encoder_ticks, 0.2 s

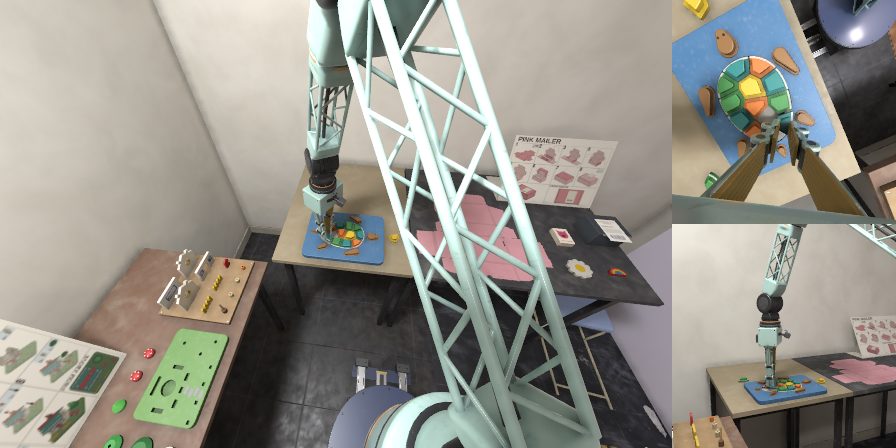R joints -29 48 112 0 21 153, 659 345 826, 0 0 -100, -83 55 0, 17. Torso joints 156. Base. Camera 57 220 1582, 65 9 -76, 14 -99 0
1720,2591,3320,2045,2283,3784,17,156,0,0,2048

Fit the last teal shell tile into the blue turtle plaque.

1720,2595,3319,2046,2280,3783,16,156,0,0,2048
